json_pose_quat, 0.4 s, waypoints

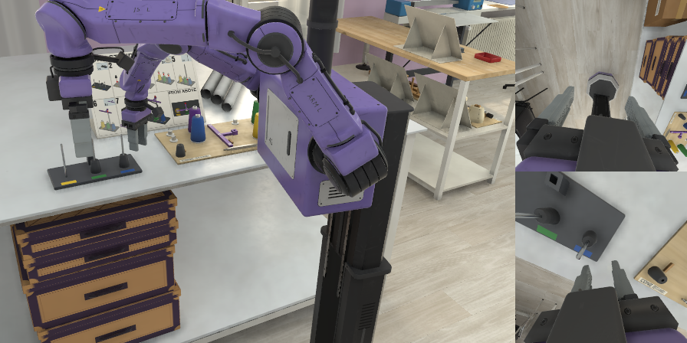R 409 -502 973, 3 -1 -100, -63 -78 -1, 38. L 555 115 1287, 0 0 -100, 0 -100 0, 94. Base. Camera 532 1013 1689, -29 -83 -48, -95 31 4
{"right": {"position": [0.409, -0.502, 0.973], "rotation": [0.002, -0.942, 0.335, -0.014], "gripper": 0.038}, "left": {"position": [0.555, 0.115, 1.287], "rotation": [0.000, -1.000, 0.000, 0.001], "gripper": 0.094}, "base": [0.000, 0.000, 0.000]}

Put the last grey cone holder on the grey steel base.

{"right": {"position": [0.307, -0.519, 0.999], "rotation": [-0.011, -0.942, 0.334, -0.031]}, "left": {"position": [0.555, 0.115, 1.288], "rotation": [0.000, -1.000, 0.000, 0.000]}}
